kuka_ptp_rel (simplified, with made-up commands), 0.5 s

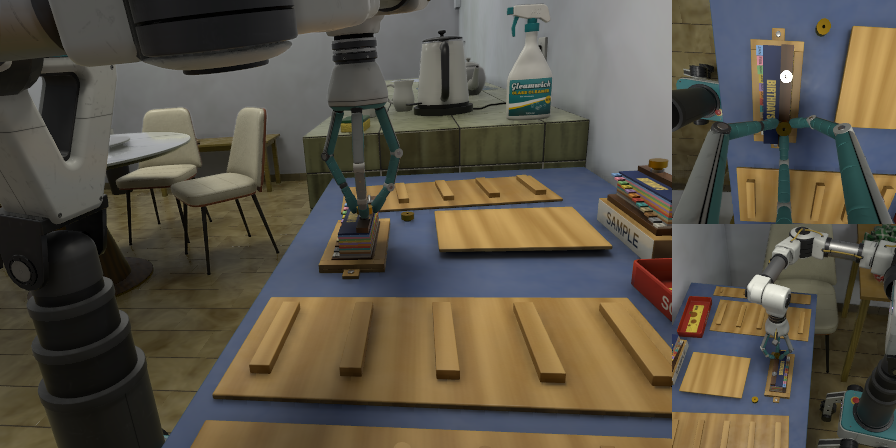R joints 97 10 -85 93 -90 95 -76, 455 120 878, 0 0 -100, 93 -36 0, 18, tips 0 -15 199, 13 8 199, -13 8 199. Torso joints 253. Camera 606 -539 1084, -27 91 -32, 96 26 -8

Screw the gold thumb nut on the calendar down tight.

PTP_REL {A1 0.61, A2 0.06, A3 -0.80, A4 -0.06, A5 0.56, A6 -0.82, A7 63.86}
GRIP(3.3)
SET_thumb({thumb_x 0.0, thumb_y -2.0, thumb_z 0.9})
SET_index({index_x 3.5, index_y 1.2, index_z 0.7})
SET_middle({middle_x -3.2, middle_y 1.5, middle_z 0.8})
